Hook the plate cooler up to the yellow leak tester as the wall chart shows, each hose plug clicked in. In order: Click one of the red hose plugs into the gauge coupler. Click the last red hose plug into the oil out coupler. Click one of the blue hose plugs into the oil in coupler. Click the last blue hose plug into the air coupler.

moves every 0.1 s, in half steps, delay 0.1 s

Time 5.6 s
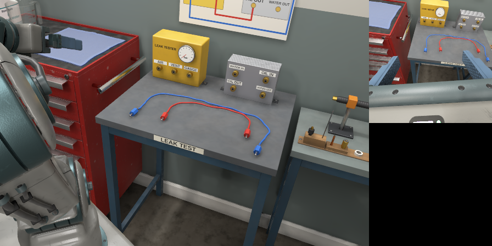C534 R432570421532542585595482473110e462534298

hold
B505500500
B517500500
B533500500
B547500500
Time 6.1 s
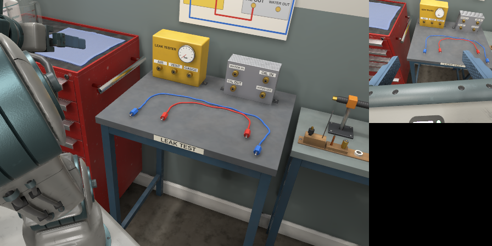C534 R435570424532542585595482473110e464534300

B553500500
B551500500
B543500500
B530500500
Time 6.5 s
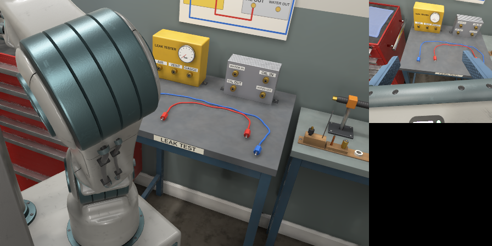C534 R451570440532542585595482473110e478534315

B514500500
hold
hold
hold
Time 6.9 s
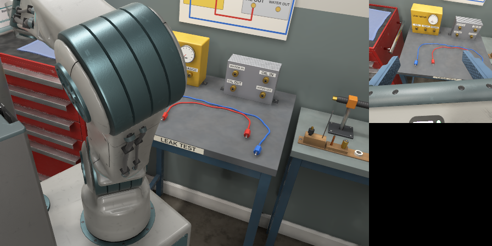C534 R454570443532542585595482473110e484534321

hold
hold
hold
R504506508494500502500
R510514518486500506500
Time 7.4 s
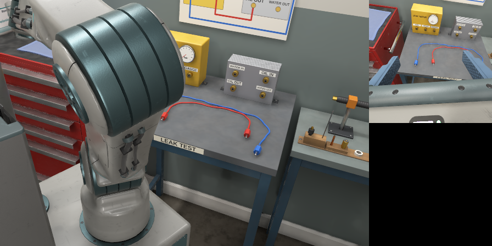C534 R454570444532542585595482473110e484534321

R520524534476502510500
R528534550470502512500
R534544564468502512500
R540550572468502512500
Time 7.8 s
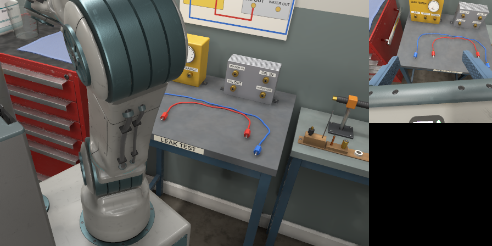C534 R458575450530557576595484475110e484528330

R540552576470502512500
R540552576470502512460
R540554574468502512460
R540554574468502512460
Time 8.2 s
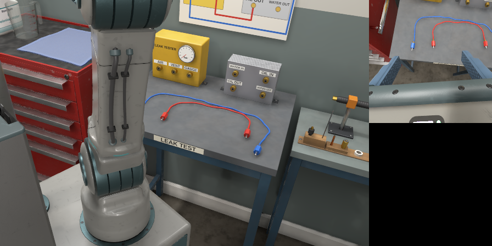C534 R467586466525576560596487477092e480519350

R540556572470502512472
R538558570470502512500
R536560568468502512500
R534560566470500510500
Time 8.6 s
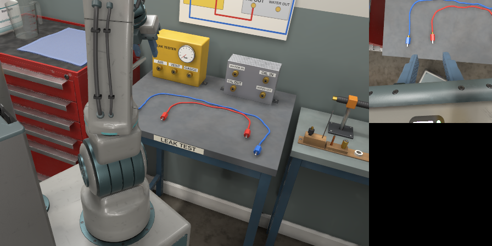C534 R476599482519590539597490477042e472514376

R526548550478500508500
R518534532484500506500e488516572
R514524522488502504500e512514556
R516526524488502504500e524514552
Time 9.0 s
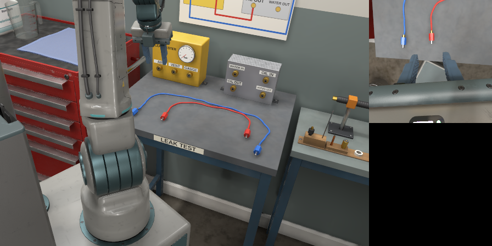C534 R482610493513597520597492478042e464518402

R516532528486500506500e530518560
R520548538478500508500e540532584
R526564546472502510500e552550606
R526572546468504512500e554562608
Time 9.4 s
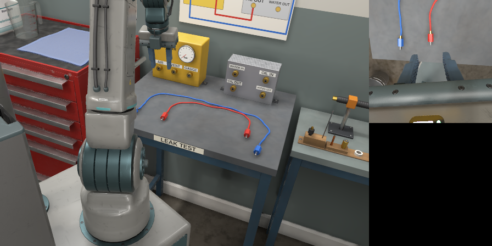C534 R486617499509599509597494478042e470522413

R520568536468504512500e550568600
R514562524470502512500e552570586
R512556516470502510500e554572576
R508550508468502510500e548572566
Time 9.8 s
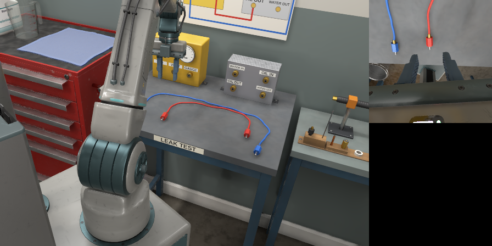C534 R490632507500599485597497477042e481536435

R504542502468502512500e542574560
R500534498468502512500e536574552
R500524496470502510500e530570544
R498516496476502508500e518554534
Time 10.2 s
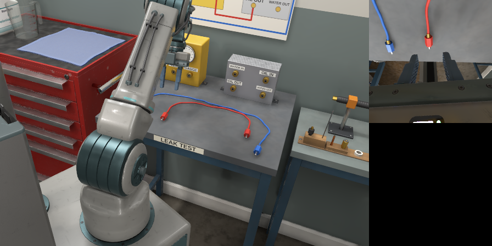C534 R491642507490591460597499475042e492556451

R500510496484502506500
hold
R500500498498500500500
hold
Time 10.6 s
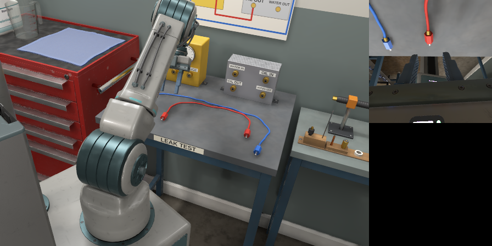C534 R491644507487586451597500474042e494561453

hold
R498522494
R494546486500502500500
R492564480498502500500
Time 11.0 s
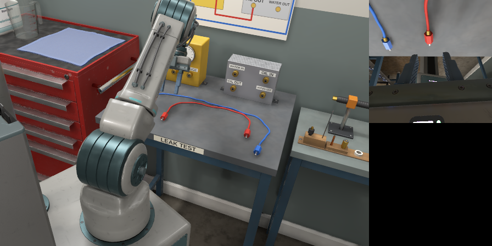C534 R491645506487586451597500474042e493561454

R490570476498502500500e516516504
R492566474e524518502
R494552478500502500500
R496532484
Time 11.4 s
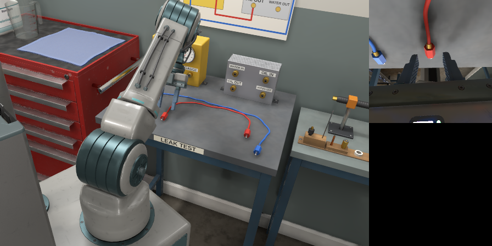C534 R489661501486585450596500473042e497565454

R494520490
hold
hold
hold
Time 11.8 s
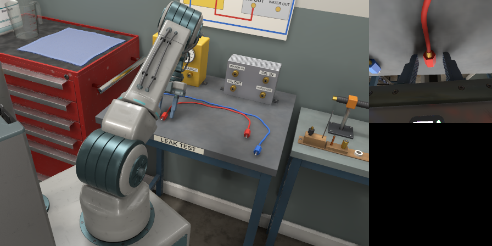C534 R488664499486585450596500473042e498565455

R500500500500500500460
R500500500500500500460
R500500500500500500464
hold
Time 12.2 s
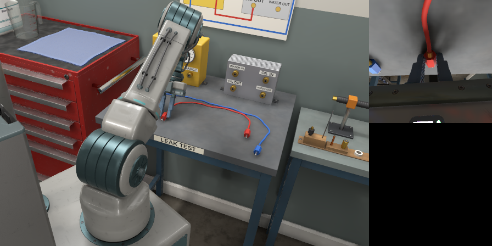C534 R488664499486585450596500473019e498565455

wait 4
R500494500500504500500
R500490500500508500500
R500482500500514500500
R500474502500522502500
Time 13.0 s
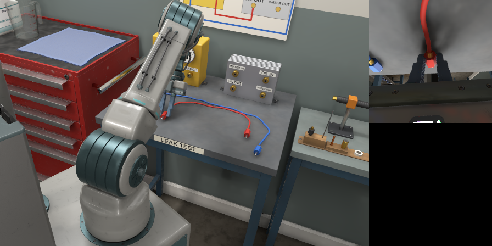C534 R488662499483585451594500467019e498564454

R500468504500530502500
R500468506500536500500
R498470508500538500500
R498470510500538500500
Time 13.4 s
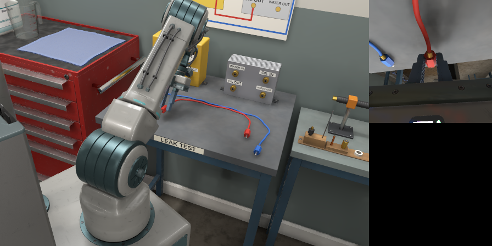C534 R487657500473585456585500447019e500561451

R500470512500540500500
R500472516500540500500
R500474520500540500500
R500478522500538502500
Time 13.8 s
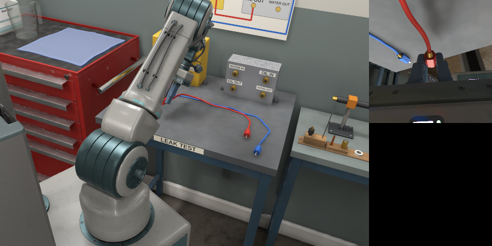C534 R487651503461586466566500425019e502557447

R500480524500538502500
R502482526500540500500
R504486528500540500500
R504490528500540500500
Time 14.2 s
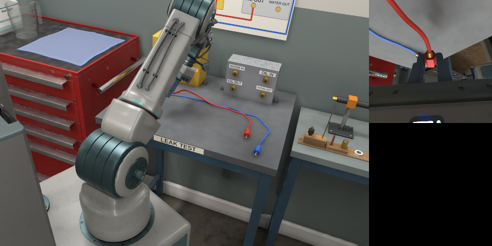C534 R487646510452585480538500407019e504554444

R504492530500540500500
R504494530500538500500
R506496530500538500500
R506500530500540500500
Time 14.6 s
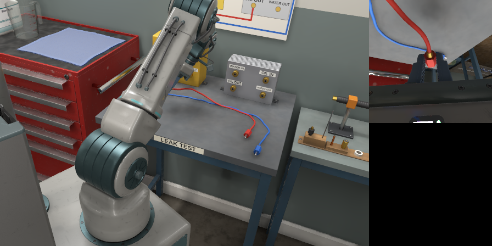C534 R488645515449586493513500401019e504553443

R506500530500540500500e490490496
R506502530500540500500
R506502530500538500500
R508504528500538500500
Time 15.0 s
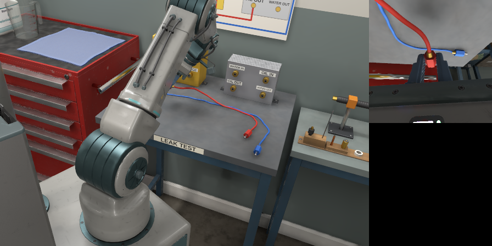C534 R490646523449586510480500402019e503551442

R510506528500540500500
R510506528500540500500
R512506528500540500500
R512506526500540500500
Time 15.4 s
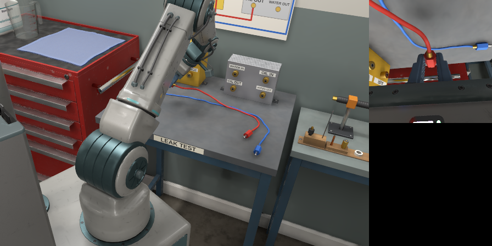C534 R492647528454586523455500411019e502549441

R512506526500538500500
R512506526500538500500
R512508526500540500500
R514508526500540500500
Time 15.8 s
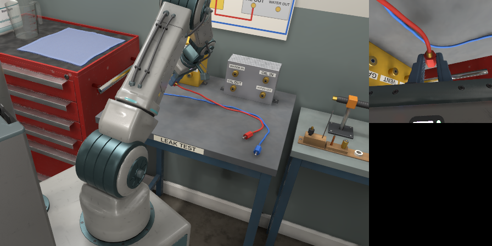C534 R494648534463586535431500428019e499548442

R514510526500540500500
R516510524500540500500
R514508524500538500500
R514508522500538500500
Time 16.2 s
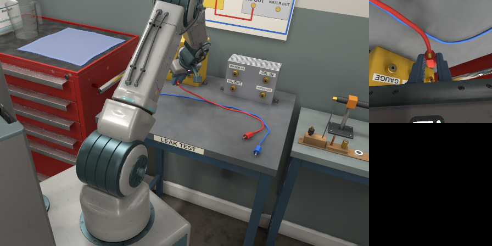C534 R497651539475586545413500451019e495548443

R512508520500540500500
R512508518500540500500e454500516
R512506516500540500500
R510508516498540500500
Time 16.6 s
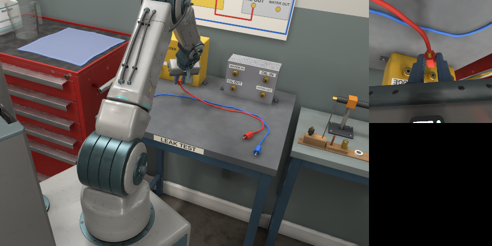C534 R500652544489586550402500479019e488548446

R510506514498538500500
R508504512500538500500
R508504508500540500500
R506506506500540500500
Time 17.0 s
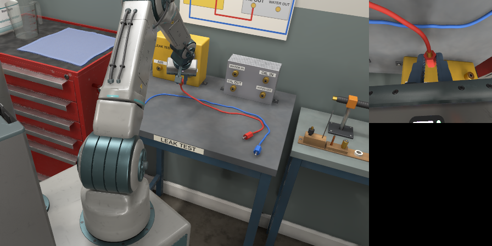C534 R503654547506586551401500512019e473550450

R504506506498538500500
R504502506498534500500
R502502504500524500500
R502500502500516500500
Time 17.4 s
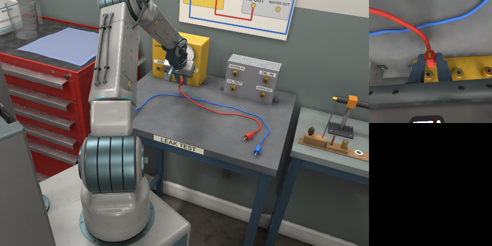C534 R504654548518586548406500534019e463554453

hold
hold
R500500498
hold
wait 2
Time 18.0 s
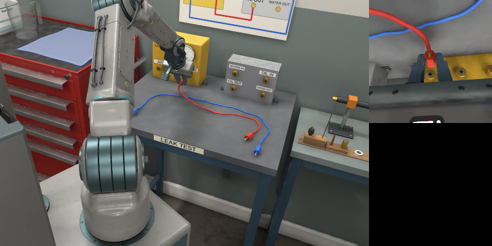C534 R504654548520586547408500539019e459555454

R506496506500502500500
R510494512
R510496514500502500500
R512496514
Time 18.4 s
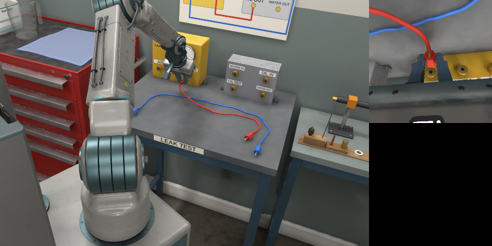C534 R505653550520586547408500539019e459556455

R510496514502502500500
R508496516
R506498514500502500500
R506500514
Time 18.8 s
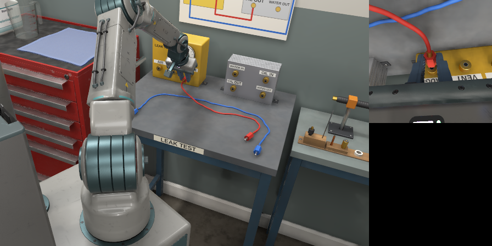C534 R507653553521586547409500540019e460558456

R506500514
R508498514
hold
hold
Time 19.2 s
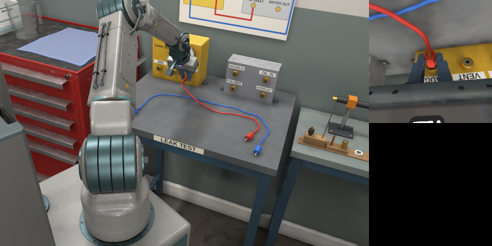C534 R508653555521586546409500541019e461561458

hold
R506498514
R508498522502498500500
R510498528
R510498528506498498500
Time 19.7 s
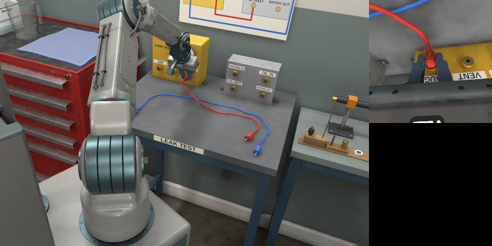C534 R509653556520587545409500541019e461563459

R514498534e502520510
R514498538e502520510
R514498536
R510496528
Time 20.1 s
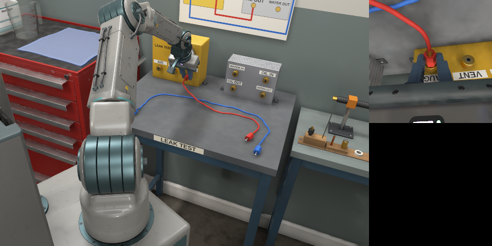C534 R509653558520587545408500540019e462566461

R506498516
R502498506
R498498498504500498500
R496498490
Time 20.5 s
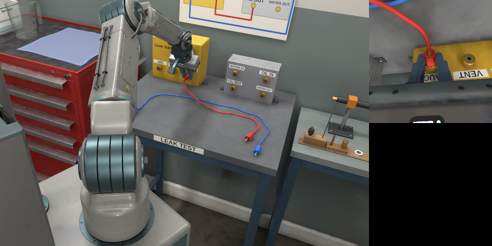C534 R510653558520586546408500540019e462564460

R496498490
R496498490500502500500
hold
hold
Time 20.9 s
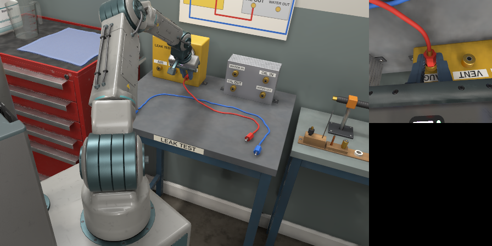C534 R510653558521586547408500540019e461563459

R498498492498500502523
R498498494
hold
R500498500500502500500
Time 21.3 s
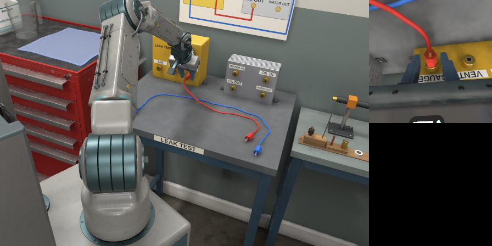C534 R509653557520586547408500540042e461563459

hold
hold
hold
hold
R500496494500504500500
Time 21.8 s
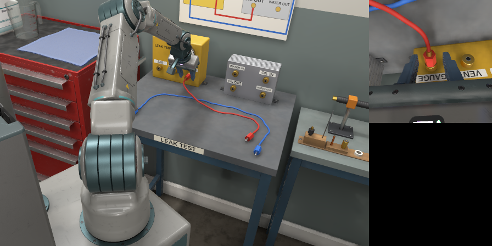C534 R509653558520586546408500540042e461563459

R498490488500508500500
R498480478500514500500
R500474470500522500500
R506472464500530500500
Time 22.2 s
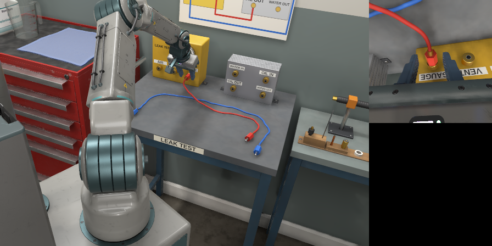C534 R509650554524586545412500548042e456560457

R512474458498536500500
R518476456498538500500
R520480456498538500500
R524484458498538500500
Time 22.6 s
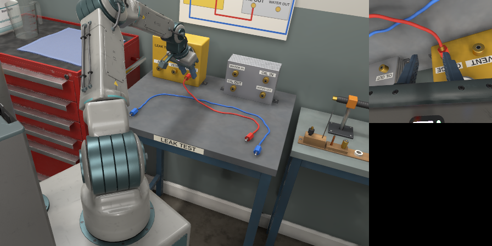C534 R511644547534586538425500566042e448559455

R528486458500540500500
R530488456500540500500e472518502
R532488456498538500500e476522504
R532492458498538500500
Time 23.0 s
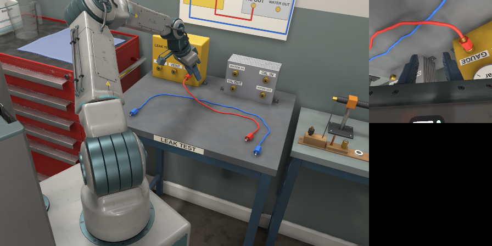C534 R518640536544586525451500587042e440563455

R534494460500538500500
R534494460500538500500
R536496460498538500500
R536496460498538500500
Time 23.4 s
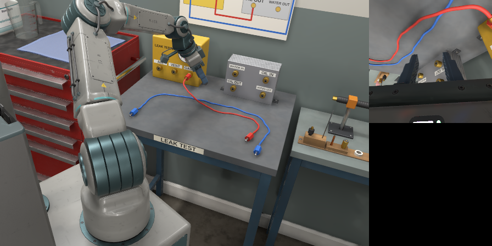C534 R524639528549586514474500597042e439566456

R536498460500538500500
R536498460500538500500
R536500460498538502500
R536500462498538502500e518528518
